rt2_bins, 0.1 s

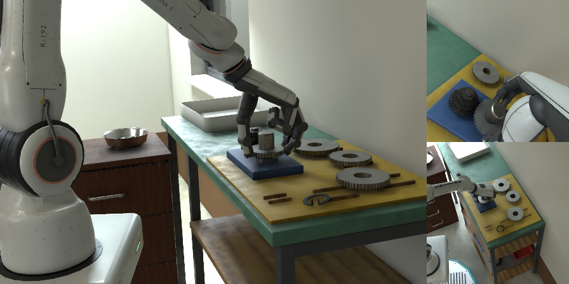R 453 375 64, -2 4 -100, 95 32 -1, 70, tips 21 18 177, 34 112 178, 9 106 177, -14 61 79, -31 60 72. Camera 376 -821 399, -4 97 -26, 100 3 -5

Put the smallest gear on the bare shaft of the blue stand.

0 128 128 126 128 128 128 151 128 128 128 128 128 128 128 128 128 128 128 128 128 128 128
